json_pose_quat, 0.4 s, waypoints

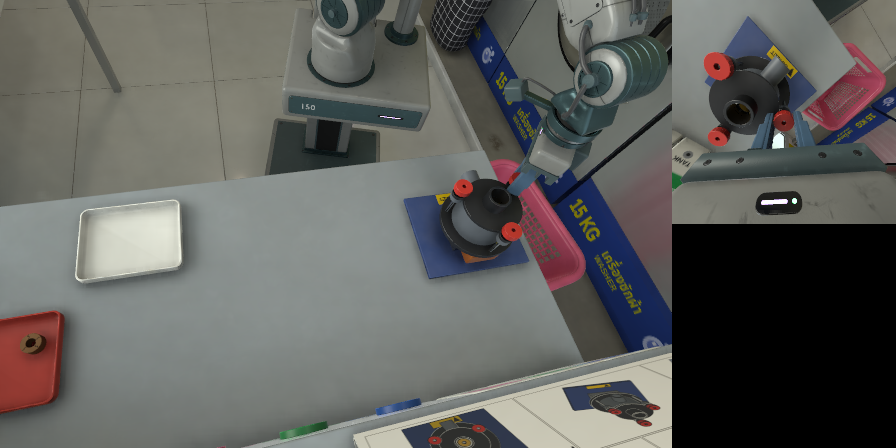R 459 303 955, 0 1 -100, -90 43 0, 27. Camera 844 -38 1463, -46 7 -88, -6 99 11
{"arm": {"position": [0.459, 0.303, 0.955], "rotation": [0.004, -0.534, 0.846, 0.003], "gripper": 0.027}}

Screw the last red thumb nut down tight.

{"arm": {"rotation": [0.000, -0.276, 0.961, 0.007], "gripper": 0.000}}
